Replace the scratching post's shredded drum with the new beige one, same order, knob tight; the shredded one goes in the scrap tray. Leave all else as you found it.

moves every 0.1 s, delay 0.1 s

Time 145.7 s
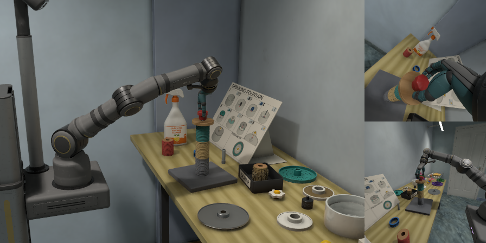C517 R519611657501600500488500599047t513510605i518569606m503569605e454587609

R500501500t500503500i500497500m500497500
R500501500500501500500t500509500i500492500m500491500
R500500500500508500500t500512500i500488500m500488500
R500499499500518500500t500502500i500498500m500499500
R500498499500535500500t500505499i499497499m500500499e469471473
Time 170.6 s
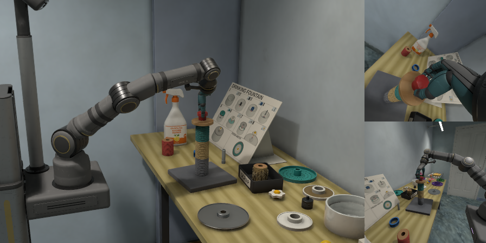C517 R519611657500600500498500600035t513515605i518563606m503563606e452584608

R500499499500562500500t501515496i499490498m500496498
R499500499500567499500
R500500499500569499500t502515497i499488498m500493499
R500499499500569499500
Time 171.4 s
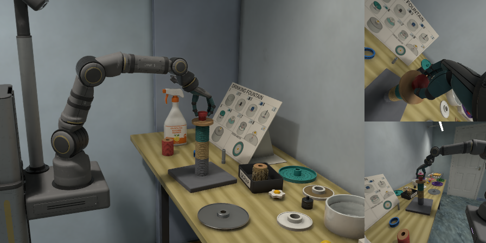C517 R519612657499600500597501523032t514518604i518563605m503562605e423563615

R500499499499570499500
R501499499499571499500
R501499499499571499500
R500499499499567500500t499515496
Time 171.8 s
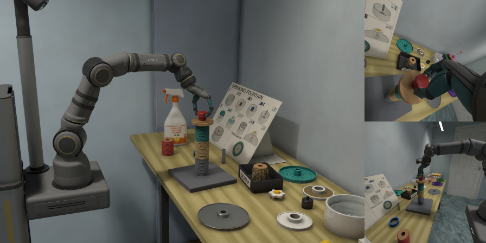C517 R519612657499600501588501452032t514517605i518563606m503561605e428566622

R499499499499550500500
hold
hold
hold
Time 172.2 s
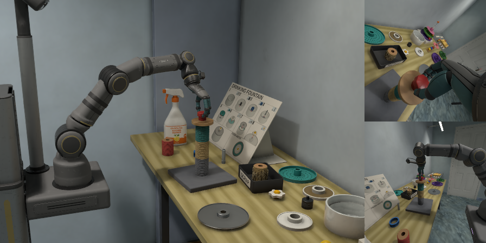C517 R519612657500600500552500415032t513517604i518562605m503561605e439574632

hold
hold
R500499499500500500500
hold
hold
hold
R500499499500500500500
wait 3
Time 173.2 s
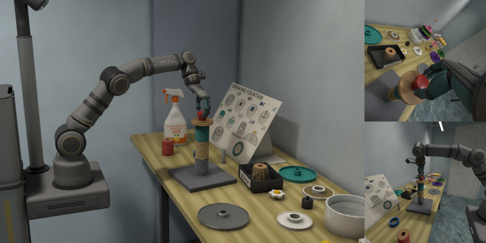C517 R519612657500600500550500413032t513517604i518562605m503561605e440575633

R500499499500498500500i500490498m500496499
R499499499500491500500t500508499i500495499m500498500
R499499498500481500500t500499500i499500500m501500500
R500499498500464500500i500501500m500501500
R500499498500449500500t500499500i500502500m500502500
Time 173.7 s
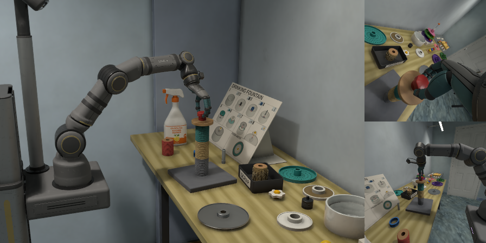C517 R519612657500600500556500417034t514516605i518562606m503561605e439574632

R500499499500438500500t499499500i500502500m500503500
R499500499500433500500t499497500i500503500m500504500
R499500499500431500500t499494500i500505500m500506500
R500500500500431500500t499496500
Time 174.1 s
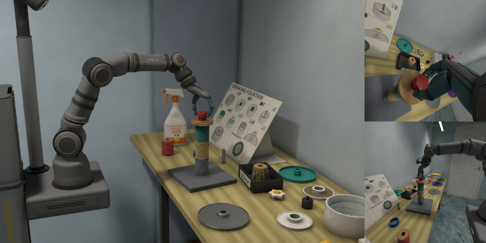C517 R519612657499600499595501469040t514513605i518565606m503565605e428566623

R501499500501431499500
R502499499501431499500e508503473
R502498499501430499500
R502498499502430499500
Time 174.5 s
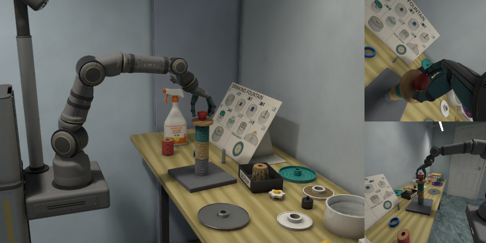C517 R518612657498600498591502540047t513509605i518569606m503569605e423563616

R502497500502430499500
R501498500502430500500
R501498500502430500500
R501499499501433500500
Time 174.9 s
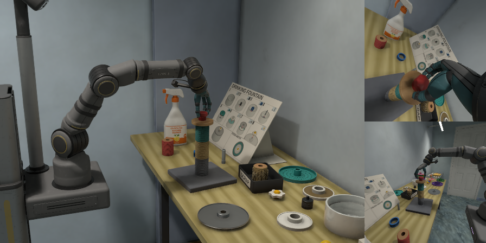C517 R519611657500600498549501587047t513509605i518569606m503569605e435570607

R501501499501451500500
R501502499501471500500
hold
R499500499
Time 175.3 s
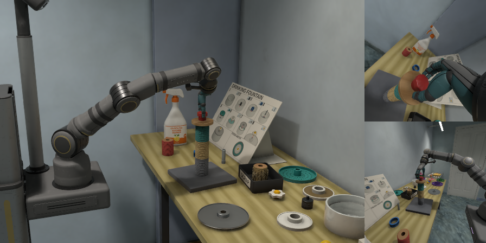C517 R519611657501600500490500600047t513509605i518569606m503569605e452584609

hold
hold
R500500500t500504500i500497500m500497500
R500501500500502500500t500509500i500492500m500491500
R500501500500508500500t500513500i500488500m500488500
